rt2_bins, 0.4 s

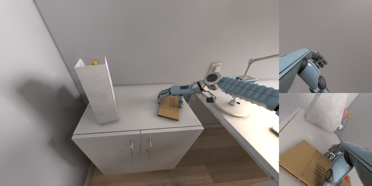R 607 -228 768, 1 0 -100, 41 91 0, 108, tips 17 28 126, 25 153 126, 7 154 127, -11 154 122, -28 149 106. L 594 79 1438, 39 -5 -92, -91 13 -39, 108, tips 16 -23 126, 25 -155 127, 6 -155 127, -11 -156 122, -28 -156 103. Camera 206 -7 1173, 79 -6 -61, -8 -100 0

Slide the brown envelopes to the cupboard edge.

0 100 118 128 129 128 186 33 128 128 128 128 128 128 128 128 128 128 128 128 128 128 128 128 128 128 128 128 128 0 128 128 128 128 128 128 128 128 128 128 128 128 128 128 128
